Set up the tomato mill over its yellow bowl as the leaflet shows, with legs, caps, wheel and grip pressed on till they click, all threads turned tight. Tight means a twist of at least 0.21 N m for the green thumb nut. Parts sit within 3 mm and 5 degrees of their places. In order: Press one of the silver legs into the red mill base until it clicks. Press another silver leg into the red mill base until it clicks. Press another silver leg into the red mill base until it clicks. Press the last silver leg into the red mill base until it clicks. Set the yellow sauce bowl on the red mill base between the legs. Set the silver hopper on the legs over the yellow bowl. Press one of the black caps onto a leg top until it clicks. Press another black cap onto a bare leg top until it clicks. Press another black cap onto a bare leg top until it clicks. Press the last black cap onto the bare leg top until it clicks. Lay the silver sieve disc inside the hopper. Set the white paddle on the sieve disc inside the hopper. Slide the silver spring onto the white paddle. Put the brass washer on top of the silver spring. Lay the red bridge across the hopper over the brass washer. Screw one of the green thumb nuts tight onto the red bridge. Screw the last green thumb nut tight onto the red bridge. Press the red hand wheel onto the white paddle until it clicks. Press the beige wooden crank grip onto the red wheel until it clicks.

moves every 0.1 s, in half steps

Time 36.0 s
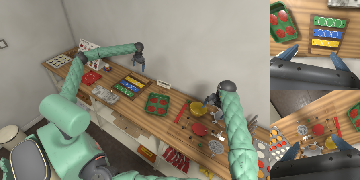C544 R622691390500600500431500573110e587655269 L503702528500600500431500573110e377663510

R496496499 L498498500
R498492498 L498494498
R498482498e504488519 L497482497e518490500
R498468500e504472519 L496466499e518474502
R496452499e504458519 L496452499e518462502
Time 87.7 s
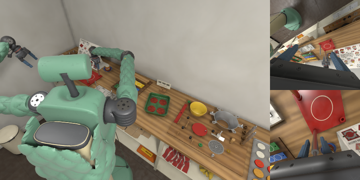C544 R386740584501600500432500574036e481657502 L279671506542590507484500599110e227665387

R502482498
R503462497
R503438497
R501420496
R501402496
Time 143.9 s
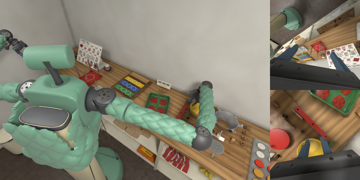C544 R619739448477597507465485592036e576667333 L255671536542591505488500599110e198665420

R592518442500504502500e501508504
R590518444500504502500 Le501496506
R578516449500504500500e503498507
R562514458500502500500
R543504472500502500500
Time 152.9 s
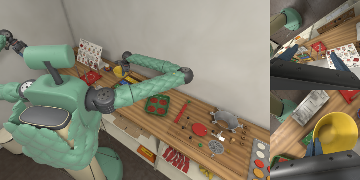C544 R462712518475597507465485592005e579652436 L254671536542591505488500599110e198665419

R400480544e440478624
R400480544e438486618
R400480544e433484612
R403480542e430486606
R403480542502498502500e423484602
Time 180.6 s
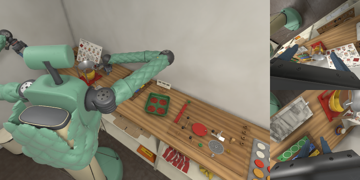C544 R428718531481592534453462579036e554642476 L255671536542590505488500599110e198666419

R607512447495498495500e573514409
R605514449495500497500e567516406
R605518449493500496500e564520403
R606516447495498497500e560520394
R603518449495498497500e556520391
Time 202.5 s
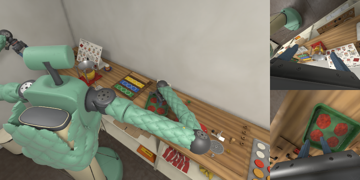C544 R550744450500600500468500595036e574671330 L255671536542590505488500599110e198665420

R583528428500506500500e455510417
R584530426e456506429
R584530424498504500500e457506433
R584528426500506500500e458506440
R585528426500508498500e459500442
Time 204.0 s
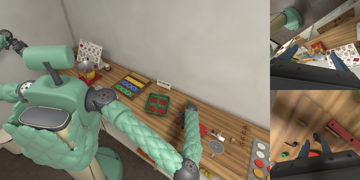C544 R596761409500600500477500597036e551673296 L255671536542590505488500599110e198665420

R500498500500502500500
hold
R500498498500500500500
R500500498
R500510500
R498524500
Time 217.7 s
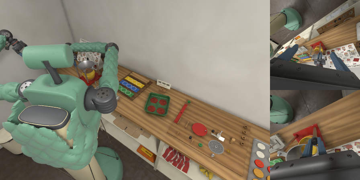C544 R331724572501600500432500573018e447650524 L255671536542590505488500599110e198665419

R502502500
hold
R504504499
hold
R505502497
L503496497
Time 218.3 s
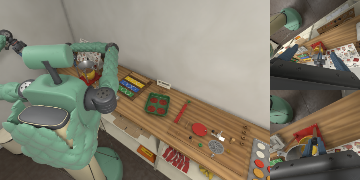C544 R331724572500600500432500573018e448650524 L254671536542590505488500599110e198665419

R505502495
R504504493
R502502492
hold
R500504492
R497504493
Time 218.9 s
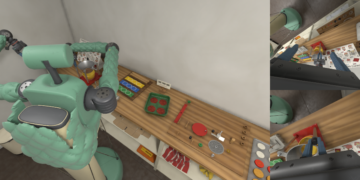C544 R331724572500600501432499573018e448650524 L254671536542590505488500599110e198665419

hold
R495502495
R493504494
hold
R495504497
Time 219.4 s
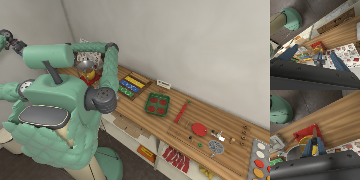C544 R331724572501600501432500573018e447650523 L255671536542591505488500599110e198665419

R497502497
R500502498
R502504498500502502500
R506504499
R509504498
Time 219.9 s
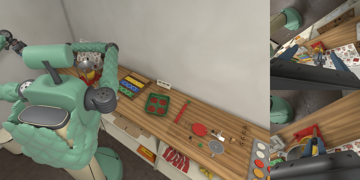C544 R331724572500600500433500574018e448650524 L254671536542590505488500599110e198665419

R509502498
R509502496
R507504495
hold
R506502499
hold
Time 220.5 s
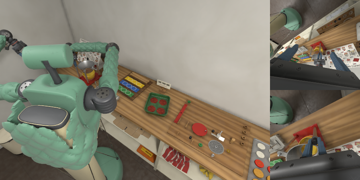C544 R332724572500600500433500574018e449650524 L254671536542590505488500599110e198665419

R508504500
R510504502
R512504503
hold
R513504505500500498500
R510504502500500500500
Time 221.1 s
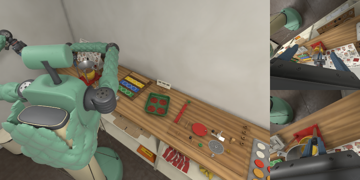C544 R332724572499600500432500574018e449651524 L254671535542590505488500599110e198665419

R506504499
R504506499500500502500
R502506498
R504508499500500502500
R504506499
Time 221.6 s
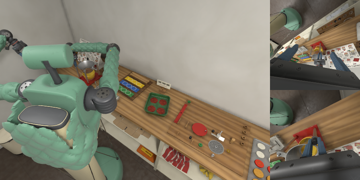C544 R332724572496600499432498574018e450652524 L255671536542590505488500599110e198665420

R504504499
R504504499500500500500
R504502499
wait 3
R509498498
R511496498
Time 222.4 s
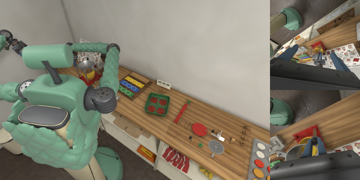C544 R332724572496600499432498573018e450652524 L254671536542590505488500599110e198665419

R513496499
R513498499
R515500497
hold
R513502499
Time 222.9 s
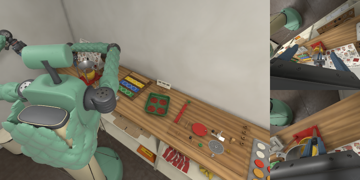C544 R332724572495600499432497573018e452652524 L254671536542590505488500599110e198665419

R508502500
R502502500499502496500
R500504500
R496504501
hold
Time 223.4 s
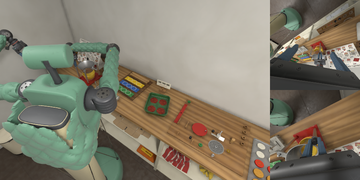C544 R331724573497600498433499574018e449652524 L255671536542591505488500599110e198665420

R498502500
R498504498
hold
R501502496502500502500
R499502496
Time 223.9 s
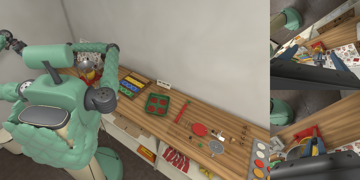C544 R331724572497600499433499574018e449652524 L254671536542590505488500599110e198665419

hold
hold
R498502491
hold
R496502491
R494502489
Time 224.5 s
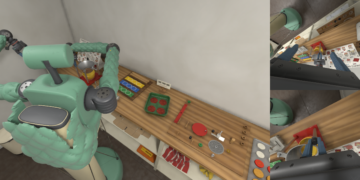C544 R331724572497600499433499574018e449651524 L254671536542590505488500599110e198665419

hold
hold
R498502491500500502500
R501502494500500500500
R503504495500500498500
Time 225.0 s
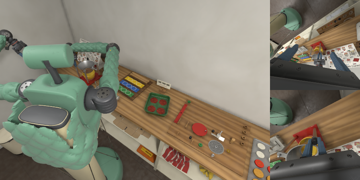C544 R331724572498600500433498574018e449651524 L254671536542590505488500599110e198665419

hold
R503506497502500500500
R499504494
R497500493
R495498493
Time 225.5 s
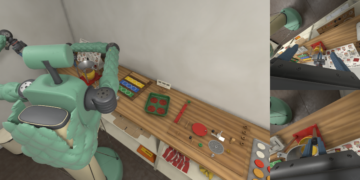C544 R331724572498600502433498574018e449650524 L255671536542590505488500599110e198665419

R491500492
R490502492
R490502492
R491502494
R495502495
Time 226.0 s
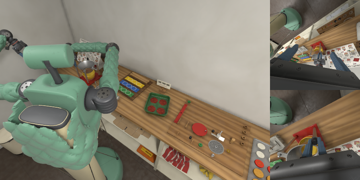C544 R331724572499600501433499575018e448650524 L255671536542591505488500599110e198665419

R501504496
R505504495500500502500
R507502495
R509502496
R511504498
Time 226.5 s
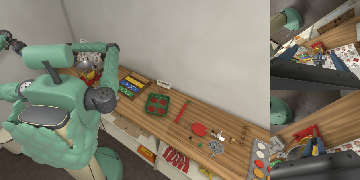C544 R331724572498600501433498574018e449650524 L254671536542590505487500599110e198665419

hold
R508502500
hold
R506504499
hold
R506502501
R505502503
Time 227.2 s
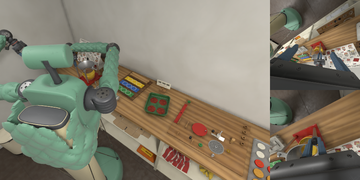C544 R332724572498600501433498574018e450651524 L254671536542590505488500599110e198665419

R505504503
R505504505
R505504507
R505502507
R506502510
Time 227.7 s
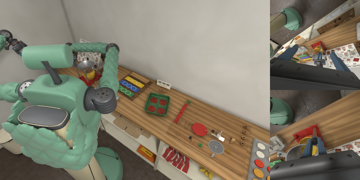C544 R331724573498600500433499574018e449651524 L254671535542590505488500599110e198665420

R507504508
R505504503
R506502499
R505502495
R504502493
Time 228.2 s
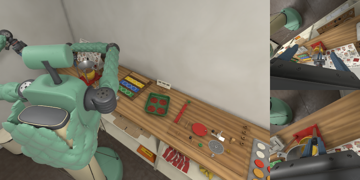C544 R331724572498600501433498575018e450651524 L254671536542590505488500599110e198665420

R504502491
R504502491
hold
R504502493
R503502495
R505502495
R507502495
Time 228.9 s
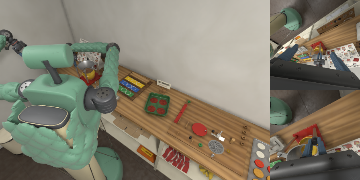C544 R331724572498600502433498575018e450650524 L254671536542590505488500599110e198665419

R507502497
R509504498
R511504498
R515504499
R514504501
R514504501
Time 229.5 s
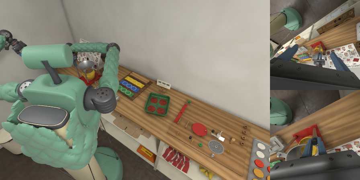C544 R332724572497600501433497574018e451651524 L254671535542590505487500599110e198665419

R512504503
R508502502
R503504503
R500504502500500498500
R500502500
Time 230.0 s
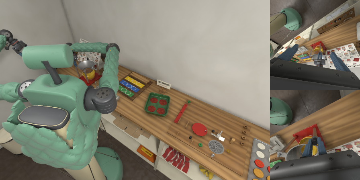C544 R331724573498600500433498574018e449651524 L255671536542591505488500599110e198665420

R498504500
R498504498
R499502496
R501502494
R501502496
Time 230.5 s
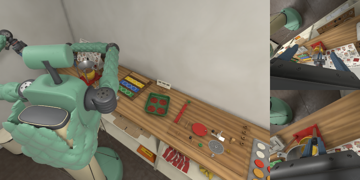C544 R331724572499600501433498574018e449651524 L254671536542590505488500599110e198665419

R503502497
R505502497
R505502495
R507502495
R508502493
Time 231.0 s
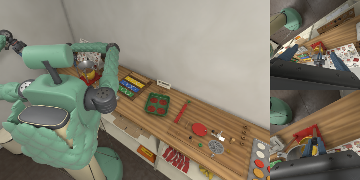C544 R331724572498600501433498574018e450651524 L254671536542590505488500599110e198665419

R510504494
R510502494
R510502492
hold
R508502493
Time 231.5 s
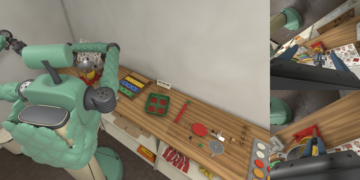C544 R331724572497600502433497574018e451651524 L254671536542590505488500599110e198665419

R505504495
R502502498
R500504500
R499504504
R499504504
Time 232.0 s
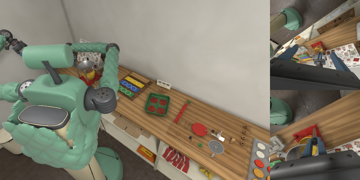C544 R331724573498600500433499574018e449651524 L255671535542590505488500599110e198665419

hold
hold
R500504500
R500502498
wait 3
R500508498
R500514498
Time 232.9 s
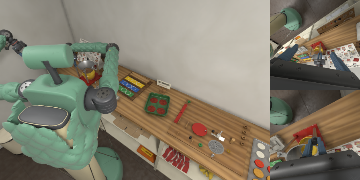C544 R331724572499600501433499574018e449651524 L254671536542590505488500599110e198665419

R500518498
R500522498
hold
R500522500
hold
hold
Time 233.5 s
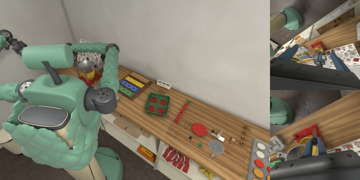C544 R331724572499600501433499574018e448652524 L254671535542590505488500599110e198665420

R500510500
R500500500502500500518
R500498498
hold
hold
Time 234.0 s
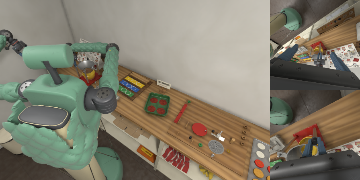C544 R331724572499600500433499574018e449651524 L254671536542590505488500599110e198665420

hold
hold
hold
hold
R503494497
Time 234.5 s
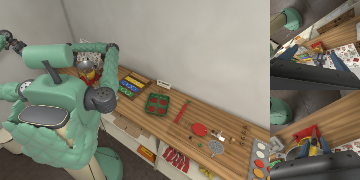C544 R331725573499600501433498574036e449651524 L254671536542590505488500599110e198665419

hold
hold
hold
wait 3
R503496497
R505496497
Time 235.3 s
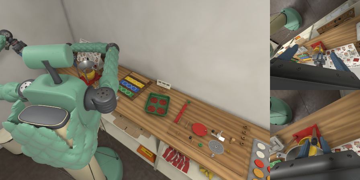C544 R331724573499600501433498574036e449651524 L254671536542590505488500599110e198665419

hold
hold
hold
R502480498
R503462497
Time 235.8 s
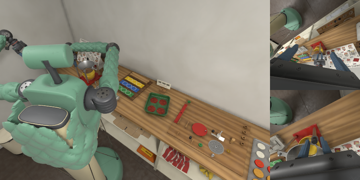C544 R331722573499600501433498574036e449650524 L254671536542590505488500599110e198665419

R505438495
R514428491
R551444482500506500500
R588470470500510500500
R608492464498512500500
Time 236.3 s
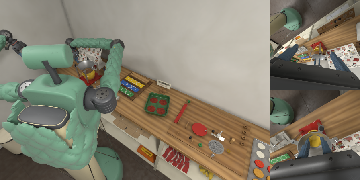C544 R344710568499600502437498577036e461642522 L254671536542590505488500599110e198665419

R613498461498514500500
R609504460500514500500
R609504460500514500500e590498483
R607504460498514500500e589498478
R607502460498514500500e592498473
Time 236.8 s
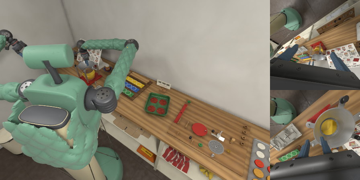C544 R372711558499600501447498585036e490640517 L254671536542590505488500599110e198665419

R609504458498512500500
R609502458498512500500
R610502456498514500500
R608502454500512500500
R609504452500512500500e588502452
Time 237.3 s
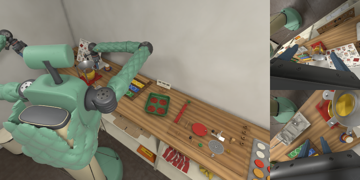C544 R401713547498600501457498590036e518640505 L255671536542590505488500599110e198666419

R607506451498514500500
R603508451498514500500
R603512449500512498500
R601512448500512498500e579512437
R601514448498512500500e576510433
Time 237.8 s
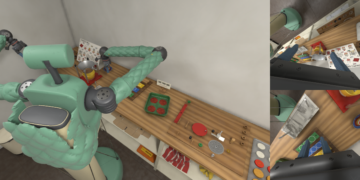C544 R428716534499600502469498595036e543641488 L254671536542590505488500599110e198665419

R600514446498512500500e575514428
R600514444500512500500e572512421
R599514441500514500500
R599516441498514500500
R597514441498512500500
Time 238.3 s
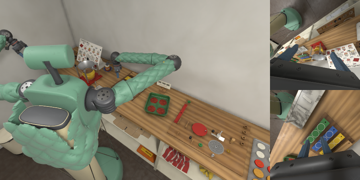C544 R454720519499600501480499598036e564645463 L254671536542590505488500599110e198666419

R599516441500512500500e558518404
R599516440500514498500
R597514439500514500500
R597516437498514500500
R596514437498512500500
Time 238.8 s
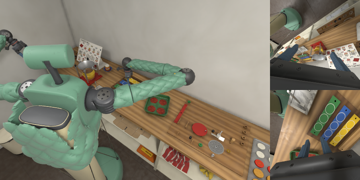C544 R478724505499600501491499600036e580651432 L254671535542590505488500599110e198665419

R596516435498512498500e536522379
R594516434500512498500e529518375
R592514432500514500500
R591516430500514500500
R591516430500512500500
